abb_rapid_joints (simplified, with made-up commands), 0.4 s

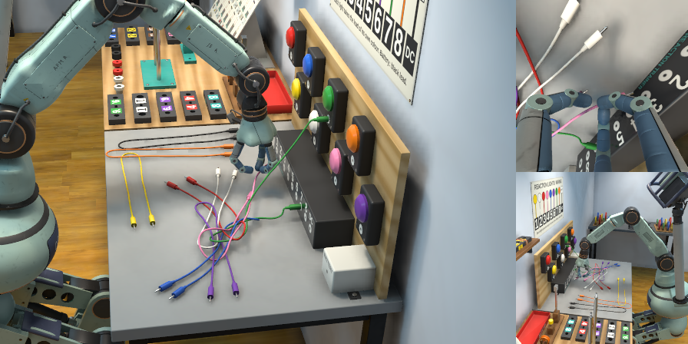R joints -3 24 96 -2 41 2, 533 22 55, 13 -1 -99, 99 3 13, 10, tips 0 -24 134, 7 -3 136, -5 6 137. Torso joints 105. Base. Camera 202 -1495 988, 18 84 -52, 98 -19 4
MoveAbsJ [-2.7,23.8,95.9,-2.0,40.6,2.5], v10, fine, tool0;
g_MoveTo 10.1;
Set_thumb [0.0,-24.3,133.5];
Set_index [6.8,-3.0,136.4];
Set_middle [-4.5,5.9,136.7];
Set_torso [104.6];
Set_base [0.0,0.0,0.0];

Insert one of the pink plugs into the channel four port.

MoveAbsJ [-2.6,27.4,93.7,-1.2,39.1,3.0], v80, fine, tool0;
g_MoveTo 4.4;
Set_thumb [0.0,-23.8,133.7];
Set_index [-0.2,-0.2,133.7];
Set_middle [4.3,0.5,129.6];
Set_base [-0.1,0.0,0.0];
